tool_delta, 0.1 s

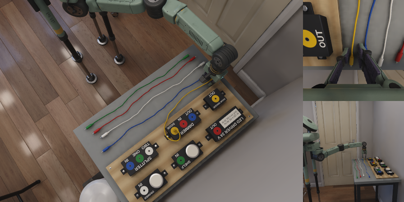R 268 992 373, 0 100 0, -61 0 80, 24. Base. Camera 1011, 0 96 26, 100 0 0

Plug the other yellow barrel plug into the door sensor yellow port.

R496500500500497499500 B500500500
